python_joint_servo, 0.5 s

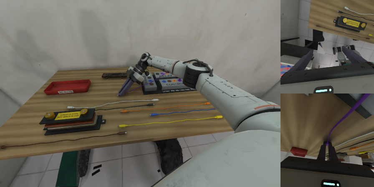R joints 81 30 -87 40 -49 78 92, 622 -163 21, 0 71 -71, -100 0 0, 11. L joints -19 136 36 92 134 -96 27, 411 326 286, 0 0 -100, 0 -100 0, 128. Torso joints 323. Base. Head -29 42. Camera 144 -40 440, 66 -36 -66, -48 -88 0
right.servo_j([1.408, 0.522, -1.518, 0.700, -0.848, 1.356, 1.611])
right.gripper.move(0.011)
left.servo_j([-0.327, 2.372, 0.632, 1.613, 2.330, -1.672, 0.474])
left.gripper.move(0.128)
torso.move(0.323)
base.move(0.000, 0.000, 0.000)
head.move(-0.498, 0.726)

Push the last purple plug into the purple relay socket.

right.servo_j([1.630, 0.558, -1.643, 0.778, -0.949, 1.446, 1.630])
right.gripper.move(0.000)
left.servo_j([-0.327, 2.372, 0.633, 1.612, 2.330, -1.673, 0.474])
